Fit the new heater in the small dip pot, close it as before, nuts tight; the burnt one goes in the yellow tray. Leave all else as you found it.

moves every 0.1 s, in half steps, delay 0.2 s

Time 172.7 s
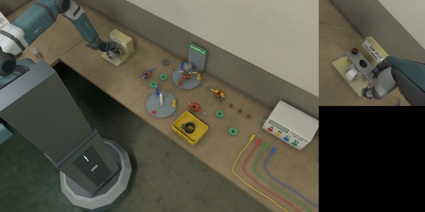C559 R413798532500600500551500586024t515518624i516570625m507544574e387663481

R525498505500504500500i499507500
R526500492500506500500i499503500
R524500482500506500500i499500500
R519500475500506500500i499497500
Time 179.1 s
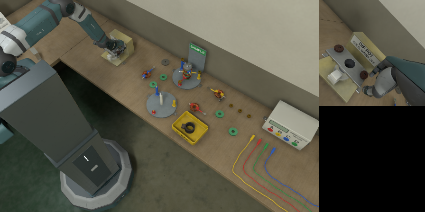C559 R426798534500600500557500582018t515524624i515569625m507544574e392666478

hold
R490500507500498500500
R480502513499494498500
R477500516497486495500
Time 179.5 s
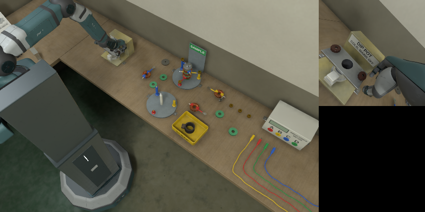C559 R426798534500600500557500582019t515524624i515570625m507544574e392666478

R481500511493478490500
R484498508493474486500
R487500506492472484500
R492500506493476486500
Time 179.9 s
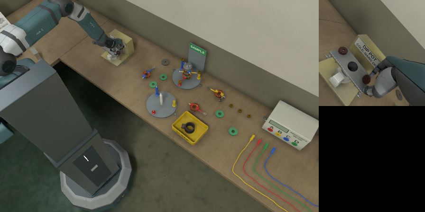C559 R422798537505600497547500588019t515524624i515570625m507544574e389666479

R493500504495482489500
R497500502498490494500
hold
hold
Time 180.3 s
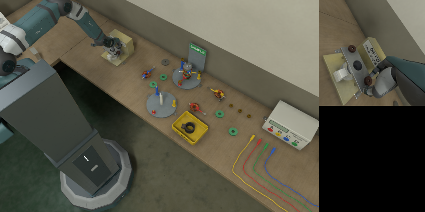C559 R421798538516599495532500595019t515524624i515570625m507544574e388666480

R498500501500500500500t500504500i500496500
hold
Rt500504500i500496500
Rt500504500i500496500
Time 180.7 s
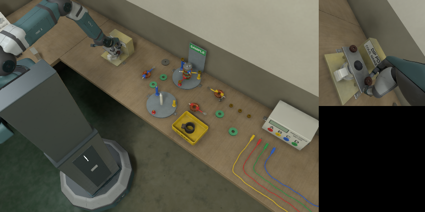C559 R421798538516599495532500595015t515526624i515568625m507544574e388666480

Rt500499500i500496500
Rt499500500i500499500
Rt500507498i501494498m500500499
Rt501515496i502487496m500500497
Rt502519494i503483494
Rm500500497
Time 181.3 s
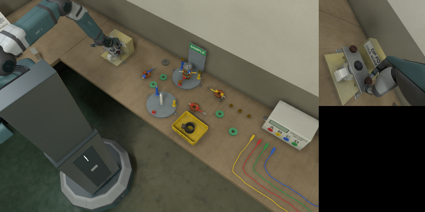C559 R421798538516599495532500595010t515529624i516564625m507544571e388666480

Rm500500497
Rt502517495i502484495m500500497
Rm500500497
R500498500501502502500
R502498499503512508500m500500497
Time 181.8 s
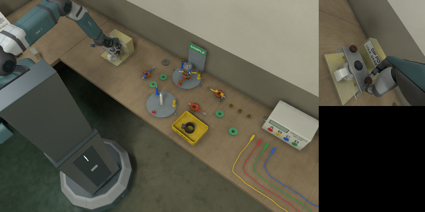C559 R421798538516599495532500595010t515529624i516564625m507544567e388666480

R503498498506524516500
R503498498509532520500t503517495m500500497
R505498497512534521500
R505500497511532519500
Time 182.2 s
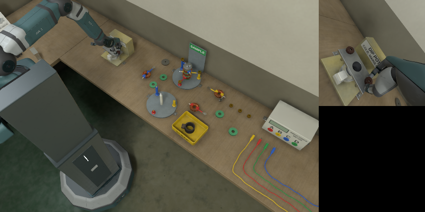C559 R421798538506600497545500589010t513529624i516564625m507544565e388666480

R504500495512532518500t506517495m500501499
R506500494514532517500
R506500494515532519500
R504500492517532518500
